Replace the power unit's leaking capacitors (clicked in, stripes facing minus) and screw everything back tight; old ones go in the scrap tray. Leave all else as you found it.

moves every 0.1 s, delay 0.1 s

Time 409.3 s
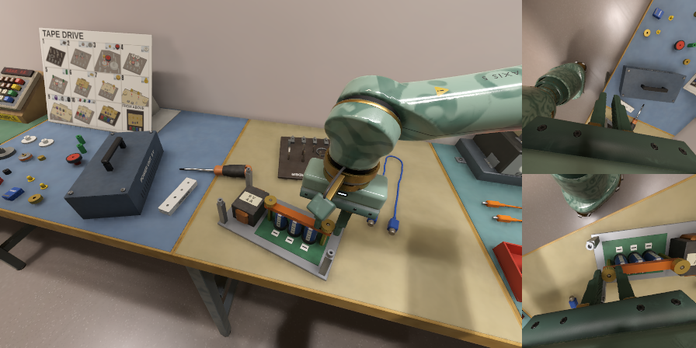C543 R531591301500600500413500549023e599519284 L410539303500600500500500600011e374513249 E500543

R500499500500556500500
R500499500500557500500
R500499500501557500500
R500499500501556500500
R500499500500556501500
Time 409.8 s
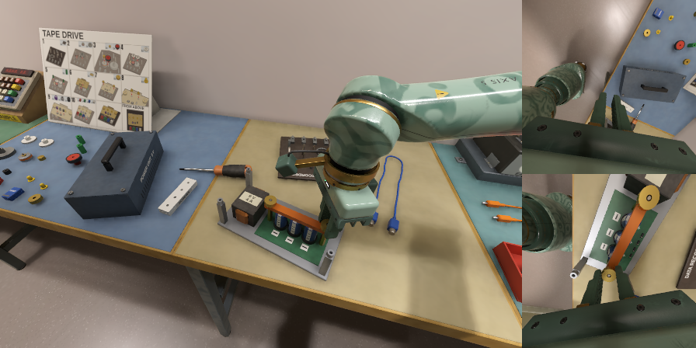C543 R531591301500600500496500600023e600522285 L410539303500600500500500600011e374513249 E500543

R500499500500557501500
R500499499500557500500
R500500499500556500500
R500500499500556500500
R500500499500557500500
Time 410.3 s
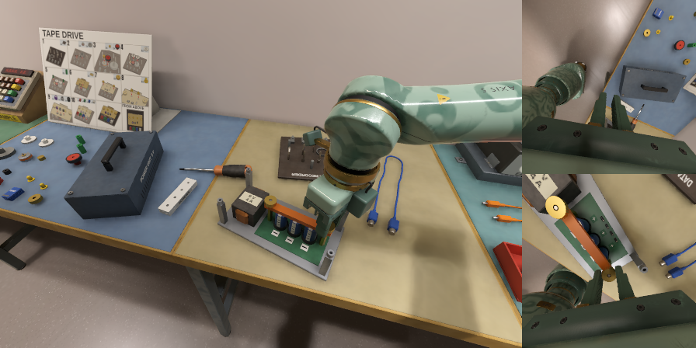C543 R531591301500600500583500556023e601527285 L410539303500600500500500600011e374513249 E500543

R500500499500557500500e501506501
R500500499500556500500
R500500499500556500500
R500500499500557501500
R500500499500557501500
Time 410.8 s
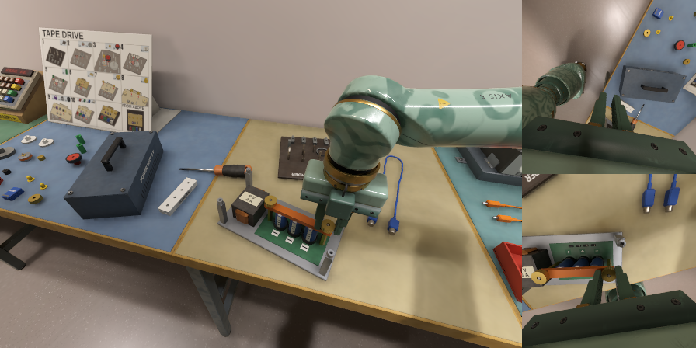C543 R531591301500600500595500468023e601531286 L410539303500600500500500600011e374513249 E500543

R500500499500556500500
R500500499500556500500
R500500499500550500504
R501500500500533500500
R501500499500517500500
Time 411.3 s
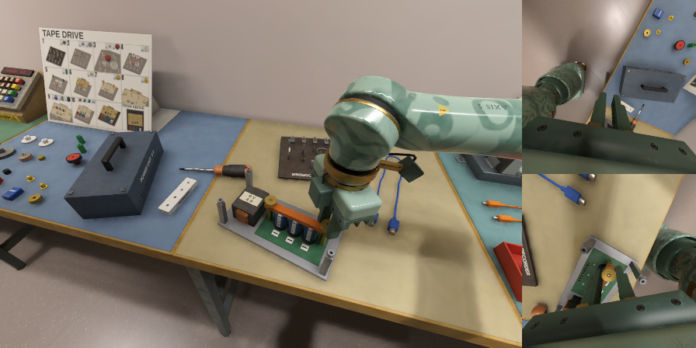C543 R531591301500600501516501401023e602537287 L410539303500600500500500600011e374513249 E500543

R500500499500511500504
R500500499500510500500
R500500500500497500500
R500499500500493500500
hold
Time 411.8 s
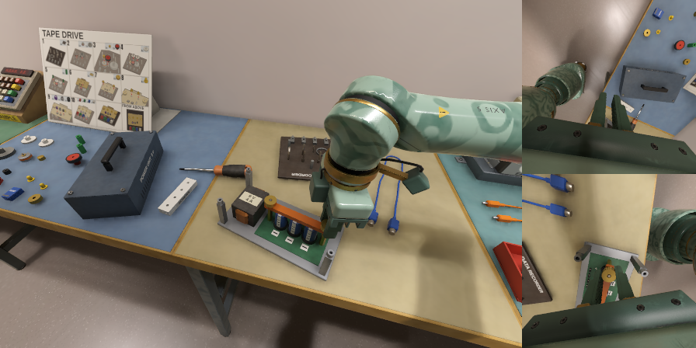C543 R531591302500600501496501400022e602538287 L410539303500600500500500600011e374513249 E500543

hold
hold
R500499499500508500500
R500499499500517501500
R500499499500522501500
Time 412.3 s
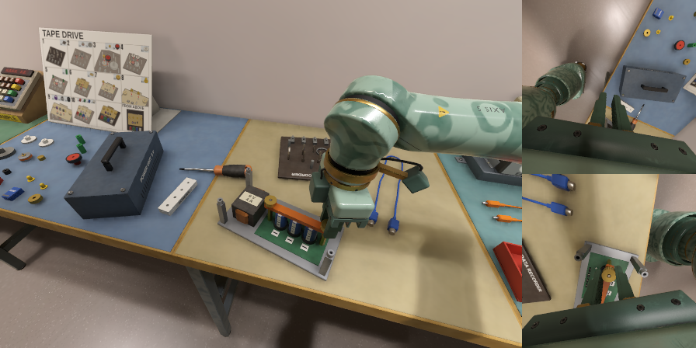C543 R531591302500600500499500400022e602538287 L410539303500600500500500600011e374513249 E500543

R500500500500521500513
R500500500500514500500
hold
hold
hold
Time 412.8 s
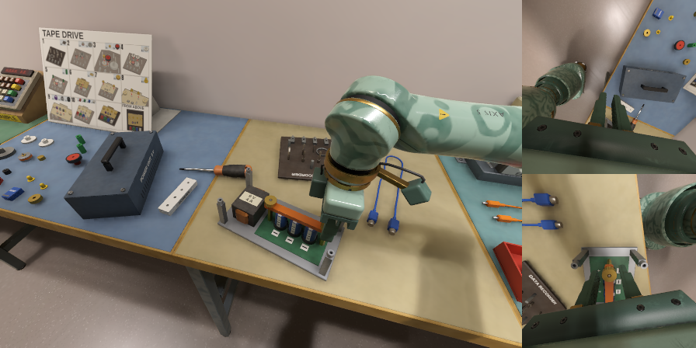C543 R531591302500600500472500404035e602540287 L410539303500600500500500600011e374513249 E500543

R500499499
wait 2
R500492499 L501504505500494500529
R501484499 L501510512500486500500
R501471499500498500500 L501518524500475500500
R504461500500494500500 L502525532500466500500
R511456500500482500500 L503530538500461500500
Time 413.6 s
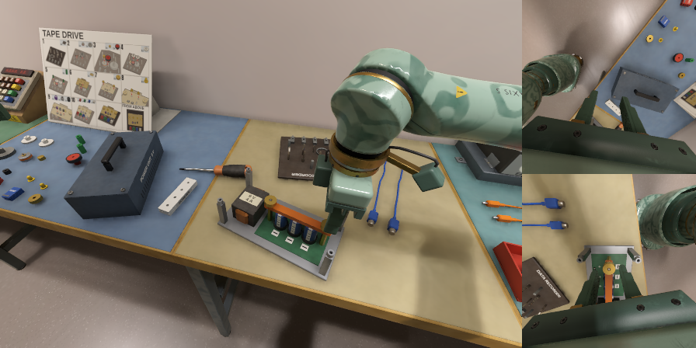C543 R531582301500600501474500403035e602537286 L411544311500600499474501597040e375515253 E500543

R518459499500470500500 L504532540501458500500
R523468499500462500500 L504532541501457500500
R525477500500459499500 L503532541501456500500
R525483501500458499500 L503532541501456501500
R525485500500458500500 L504532540501457501500
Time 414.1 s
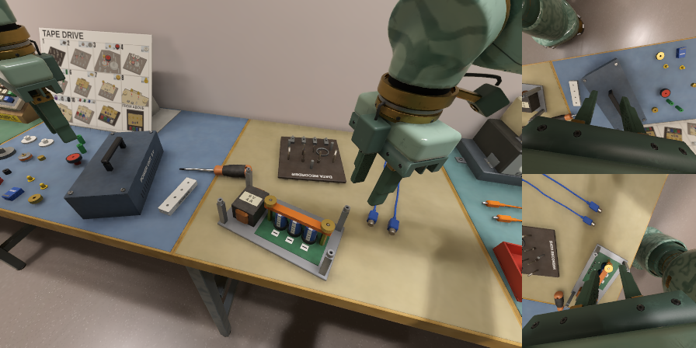C543 R540566302500600500525501403035e608523279 L412559329500600499419501558040e381523268 E500543

R525486500500458500500 L504530538501460500500
R525486500501458500500 L503526534501464500500
R524486500501458500500 L501519524501474500500
R525486500500458499500 L501511514501484500500
R525486500500458499500 L500504506501493500500
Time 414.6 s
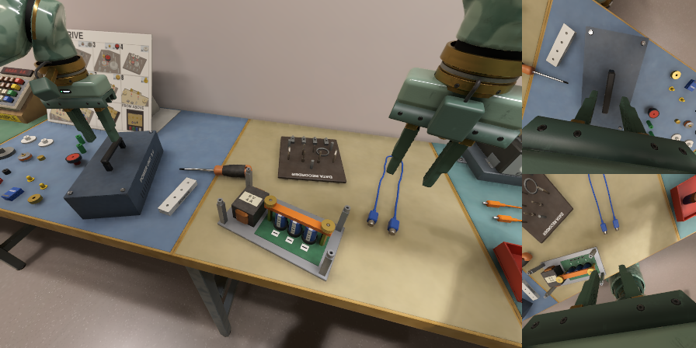C543 R555558302499600500588501453035e617518269 L413574348500600499400500494040e392532280 E500543

R525486500501458500500 L500501502
R525486500501457500500
R525486500501457499500
R524486500500458499500
R524486500500458500500
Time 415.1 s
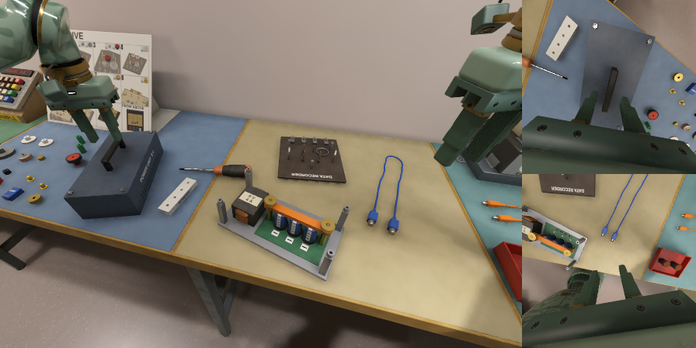C543 R567552303500600501598500520035e622515260 L413575349500600499400500490040e393533282 E500543

R525486500501458500500
R526486500501458500500
R525486500501458499500
R524486500501458499500e503491485
R524486500501458499500
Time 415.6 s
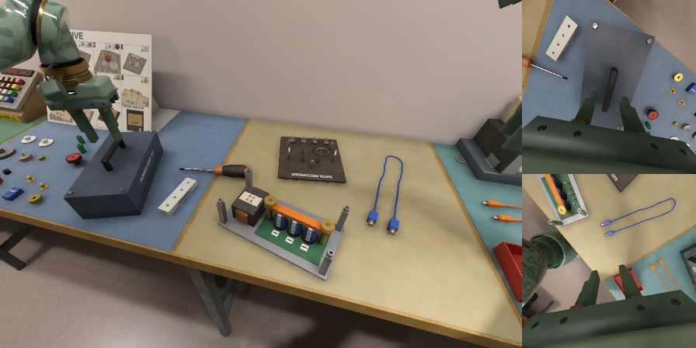C543 R581544303499600500552500586035e626512251 L413575349500600499400500490040e393533282 E500543

R523486500501460499500
R518490500500469499500e502500495
R511493500500480500500e501500498
R505497500500491500500
hold
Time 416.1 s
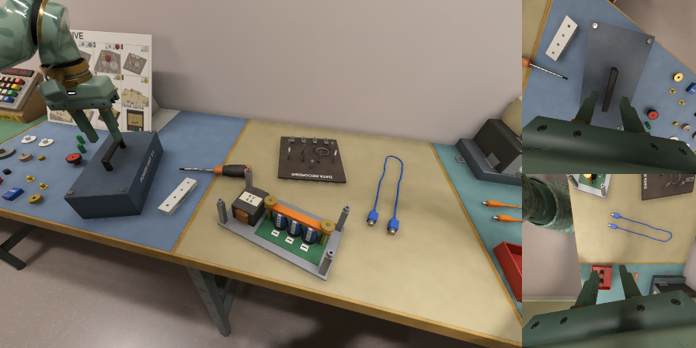C543 R590539303499600500502500600035e627510247 L413575349500600499400500490040e393533282 E500543

hold
hold
L500505500500499500500
L500511501500499500490
L500519501
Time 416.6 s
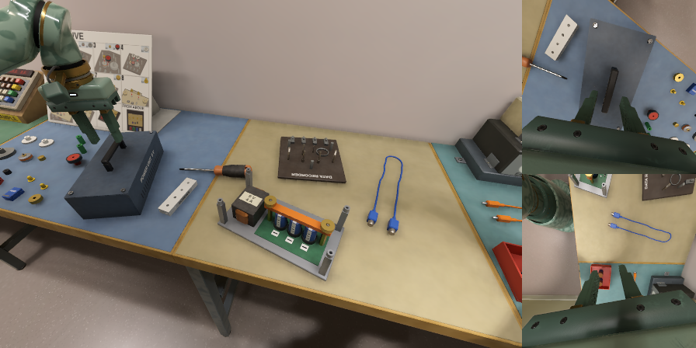C543 R590539304500600500500500600035e627510246 L413577349500600499401500490040e393533282 E500543

L500523500
L500519499
L500512499
hold
hold
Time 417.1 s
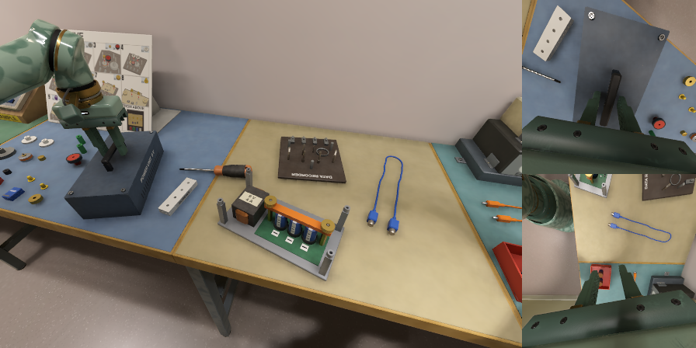C543 R590539304500600500500500600035e627510246 L413586350500600499401500489030e392538282 E500543

L500500500
L500500500500500500469
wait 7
L501499499
hold
hold
hold
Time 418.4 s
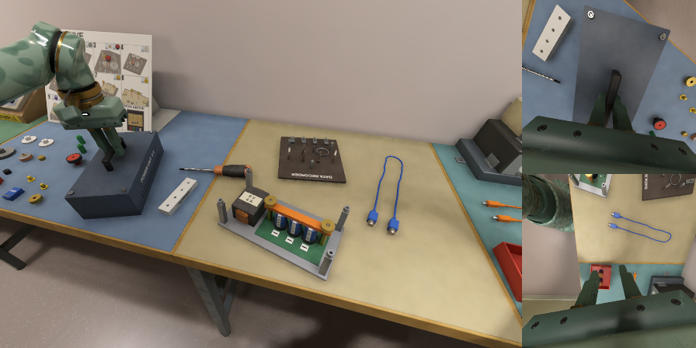C543 R590539304500600500500500600035e627510246 L413586350500600499401500489013e392539282 E500543

L501491499
L500482499
L500466500
L501454499
L505446498501502501500
L511447495501506501500
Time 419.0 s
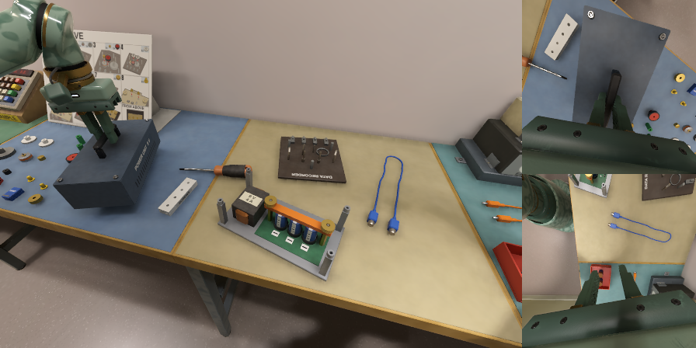C543 R590539304500600500500500600035e627510246 L414574350500600499401500489013e394532282 E500543

L526460489500517500500
L541477484500526499500
L550490481500532500500
L552496479500534500500e507499504
L553498479500534500500e510500506
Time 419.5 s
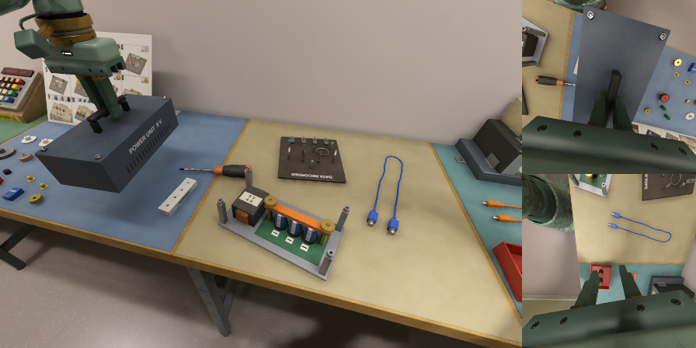C543 R590539304500600500500500600035e627510246 L429557344500600500403500523013e398521282 E500543

L554499479500534499500e514501509
L554499479499534499500e517498509
L554499479499535500500
L553499479500534500500
L554498479500534499500
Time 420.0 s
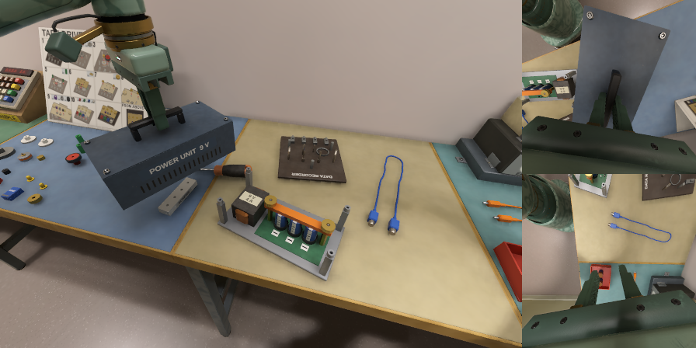C543 R590539303500600500500500600035e627510246 L457557333500600499435500576013e406520286 E500543

L553499478500534499500
L553499479500534500500
L553499479500534500500
L554498479500534499500
L554498479500534499500e540497506
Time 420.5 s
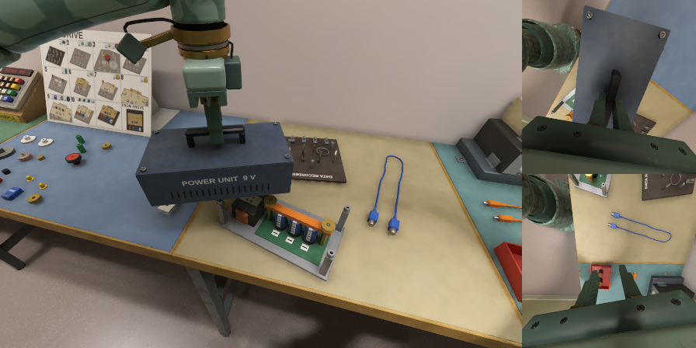C543 R590539303500600500500500600035e627510246 L484557323499600500492500600013e422517291 E500543

L552499480500533499500e542499505
L545505482500529500500
L536510486500523499500
L520512492500513499500
L507511497
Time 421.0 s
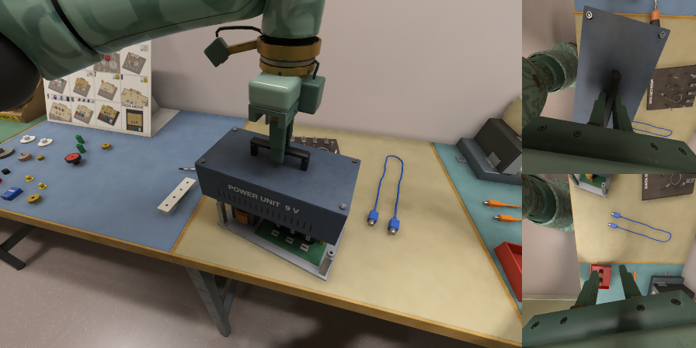C543 R590538303500600500500500600035e627510246 L509559314500600500546501589013e441516294 E500543

L500506499
hold
hold
hold
hold
L499500500
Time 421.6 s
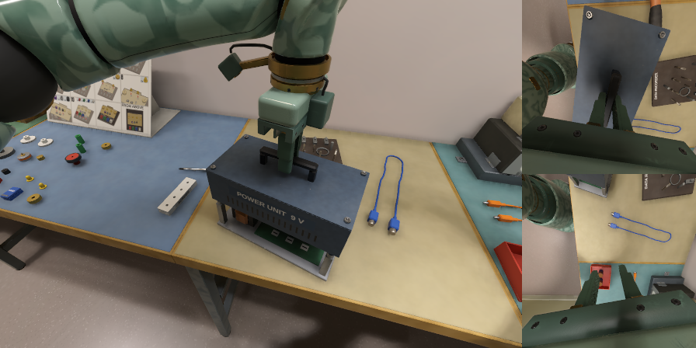C543 R590538303500600500500500600035e627510246 L511562313500600500549500587013e442518294 E500543

L499502500
L499504500501500501500
L500504499
L500504499
L500504499
